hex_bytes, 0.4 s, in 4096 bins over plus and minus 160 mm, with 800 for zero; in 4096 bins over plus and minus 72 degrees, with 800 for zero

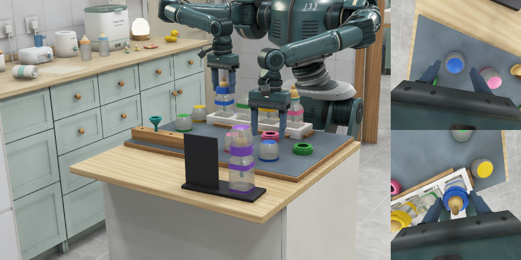R 80 460 1948, 1 100 -1, -68 2 73, 66. L 187 505 1569, -5 99 -9, -88 0 48, 71. Base. Camera 1401, -1 30 95, 100 4 0

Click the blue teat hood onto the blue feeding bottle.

80680C8078008023D56668008008008008008005BA800800800
